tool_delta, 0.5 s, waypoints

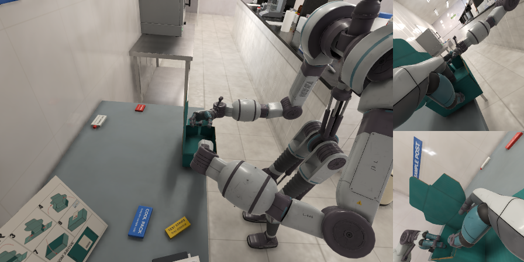R 78 703 918, -4 -6 -100, -100 4 4, 44, tips 24 14 154, 21 102 154, 9 54 91. L 90 733 696, -4 95 30, -5 30 -95, 0, tips 23 -42 153, 25 -67 152, 9 -58 79. Base. Camera 1575, 5 63 78, 100 -8 0

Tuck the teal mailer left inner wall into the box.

R498500500500500501499t498500500i500500501m500500499 L500500500509501499501t503467486i503520490m500502500 B500500500
